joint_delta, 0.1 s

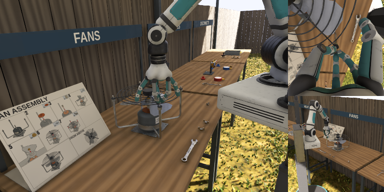R joints -46 14 121 0 45 -110, 361 317 232, 0 0 -100, -91 40 0, 10, tips 0 -13 146, 89 -29 145, 7 11 146, -7 10 146, -90 -29 145. Torso joints 791. Base. Camera -227 779 526, 78 -51 -35, -57 -82 -6

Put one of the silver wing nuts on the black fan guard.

R501498503503497498490t500505498i500500500m497497498r503496498l500500500
